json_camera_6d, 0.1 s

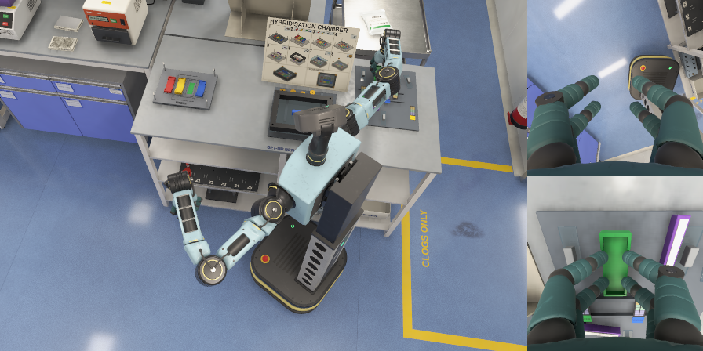R 558 -506 2133, -3 48 88, 99 11 -3, 16, tips 19 -16 131, 19 16 131, -19 16 131, -19 -16 131. L -281 129 1631, -3 49 87, 63 -67 39, 38, tips 19 27 131, 19 -27 131, -19 -27 131, -19 27 131. Base. Camera 1660, 3 -48 -88
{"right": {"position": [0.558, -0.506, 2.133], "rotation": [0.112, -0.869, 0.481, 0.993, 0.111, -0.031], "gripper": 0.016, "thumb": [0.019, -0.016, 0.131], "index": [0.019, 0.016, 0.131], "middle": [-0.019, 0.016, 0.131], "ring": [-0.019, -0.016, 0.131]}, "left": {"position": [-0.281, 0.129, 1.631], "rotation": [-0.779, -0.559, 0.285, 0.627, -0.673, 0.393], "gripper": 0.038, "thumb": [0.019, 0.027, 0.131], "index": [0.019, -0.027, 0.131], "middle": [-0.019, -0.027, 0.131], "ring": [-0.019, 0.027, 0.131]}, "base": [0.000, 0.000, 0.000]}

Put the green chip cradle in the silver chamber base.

{"right": {"position": [0.543, -0.525, 2.088], "rotation": [0.112, -0.869, 0.482, 0.993, 0.111, -0.030], "gripper": 0.001, "thumb": [0.019, -0.009, 0.129], "index": [0.019, 0.007, 0.128], "middle": [-0.019, 0.006, 0.128], "ring": [-0.019, -0.007, 0.128]}, "left": {"position": [-0.282, 0.130, 1.631], "rotation": [-0.779, -0.558, 0.286, 0.627, -0.674, 0.392], "gripper": 0.037, "thumb": [0.019, 0.027, 0.131], "index": [0.019, -0.027, 0.131], "middle": [-0.019, -0.027, 0.131], "ring": [-0.019, 0.028, 0.131]}, "base": [0.000, 0.000, 0.000]}
